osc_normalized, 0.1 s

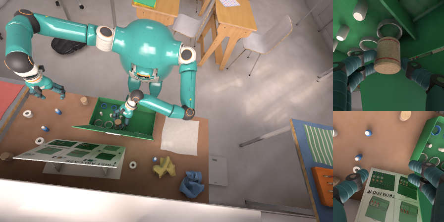R 446 -398 300, -2 0 -100, -33 94 0, 62, tips 0 -40 146, 12 39 146, -12 39 146. L 455 -98 114, 38 -40 -83, 72 70 -1, 33, tips 0 25 145, 12 -26 147, -12 -25 146. Base. Camera 785 64 1028, -45 12 -89, -10 98 18

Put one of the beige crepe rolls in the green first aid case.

[0.000, 0.000, 0.000, 0.000, 0.000, 0.000, 0.02, 0.000, 0.000, 0.000, 0.000, 0.000, 0.000, 0.000, 0.000, 0.000, 0.000, -0.001, -0.007, 0.000, 0.000, 0.000, 0.71, 0.000, 0.000, 0.000, 0.000, 0.000, 0.000, 0.000, 0.000, 0.000, 0.000, 0.000, 0.000]
